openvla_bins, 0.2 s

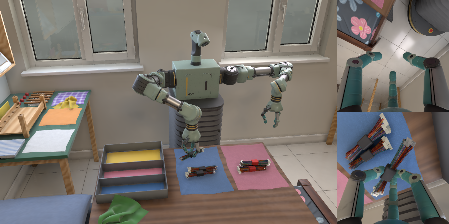R 119 215 1503, 1 88 47, -59 -37 71, 11, tips 0 -27 147, 6 4 146, -5 5 147. L 633 65 1744, 2 88 47, -92 -17 35, 55, tips 0 35 147, 31 -18 146, -31 -18 147. Base. Camera 973, -2 -88 -47

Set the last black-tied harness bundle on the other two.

142 138 114 128 154 141 0 128 128 128 128 128 128 128 128 128 128 128 128 128 128 128 99 128 128 128 128 128 128 128 128 128 128 128 128
